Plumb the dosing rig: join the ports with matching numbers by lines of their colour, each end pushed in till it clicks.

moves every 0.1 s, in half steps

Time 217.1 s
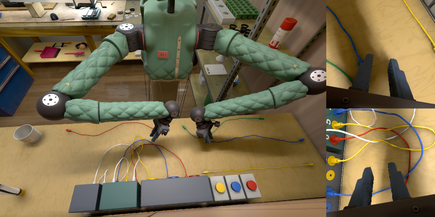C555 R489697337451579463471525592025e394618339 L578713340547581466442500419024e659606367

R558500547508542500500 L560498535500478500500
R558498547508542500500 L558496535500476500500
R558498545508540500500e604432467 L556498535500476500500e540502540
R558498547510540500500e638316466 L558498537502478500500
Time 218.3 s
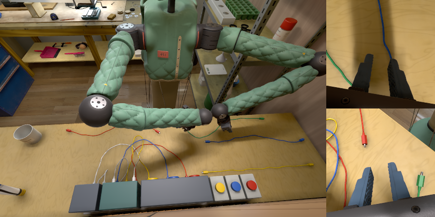C555 R528707364448582525553507584025e442609328 L614713360557582492486500401024e687610400

R564578545506538496500 L550500534500478500500
R558574537506536494500e522600501 L533502528500480500500
R553568531506534494500e514602505 L511506519500482500500
R539560518504530494500 L494514510500484500500
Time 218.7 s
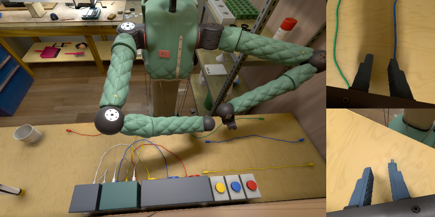C555 R540722371458581541572503569025e447627327 L621715365557582500500500400024e693614409

R528550509502526494500 L486520505500486500500
R518532505500520496500 L486520503500490500500
R512520507500512496500 L490516504500494500500
R506508504500506498500 L496510506500496500500
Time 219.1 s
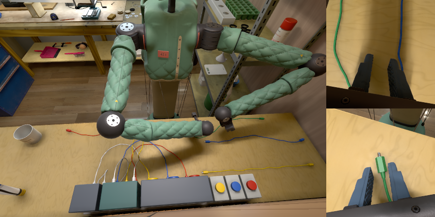C555 R544729371466582546580500560025e447636328 L619719365557582504506500400024e691616406

hold
hold
hold
hold
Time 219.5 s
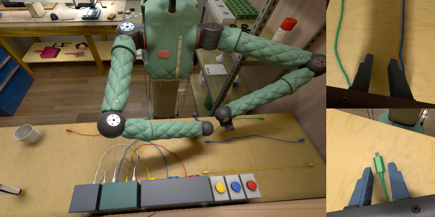C555 R544729371466582546581500559025e447636328 L619720366557582504507500400024e691617405

hold
hold
R496498502 L494496502
R494498502 L492496502
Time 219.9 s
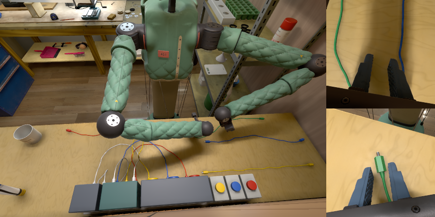C555 R544729371466582546581500559025e446636328 L618719365557582504507500400024e691617405

hold
hold
R496496502
hold
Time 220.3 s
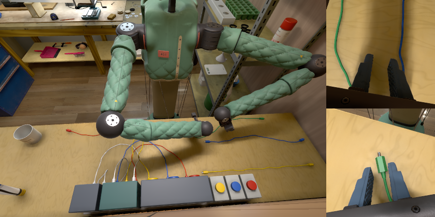C555 R543729371466582546581500559025e446636328 L618719365557582504507500400024e690617404

R496500504
R496510508500498500500
R491518512500496500500
R491522514500496500500
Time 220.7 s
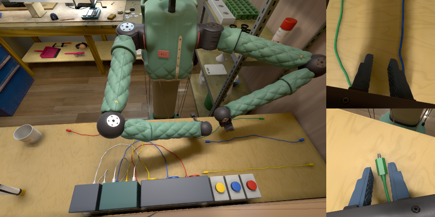C555 R543732372465582546580500560025e446637329 L618719365557582504507500400024e690617404

R491520512
R494516510
R494508506
hold
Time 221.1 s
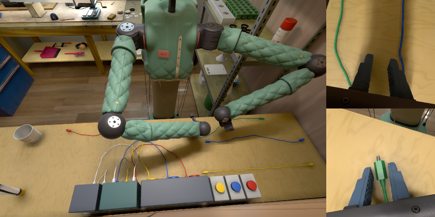C555 R542735374465582546579500561025e446640329 L618719365557582504507500400024e690617404

hold
R498498502500500500475
hold
hold
hold
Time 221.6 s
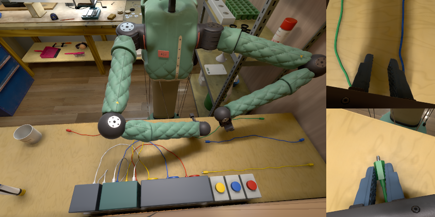C555 R542735374465582546579500561015e446640329 L618719365557582504507500400024e690617404

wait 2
R492494500500496500500
R484490493500492500500
R467478482500484500500
R451466472500476500500
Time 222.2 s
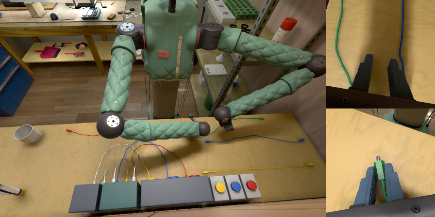C555 R539733372462582544576500565015e445638329 L618719365557582504507500400024e690617404

R432450461500472500500
R416442450500470500500
R410438446500470500500
R407436444500470500500
